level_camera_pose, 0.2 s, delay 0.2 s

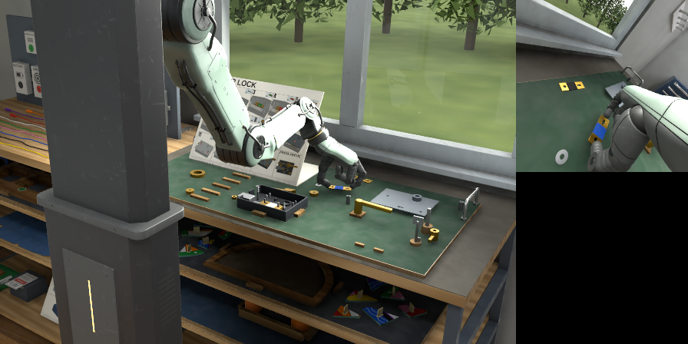R 253 706 1665, 0 100 0, 99 0 -15, 35, tips 21 19 134, 21 93 135, 8 53 78, -13 49 71. Base. Camera 735, 0 37 93, 100 -1 0
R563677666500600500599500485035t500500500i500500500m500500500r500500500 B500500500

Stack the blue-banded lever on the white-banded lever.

R563674666500600500599500485020t500514497i502486497m500501498r500503497
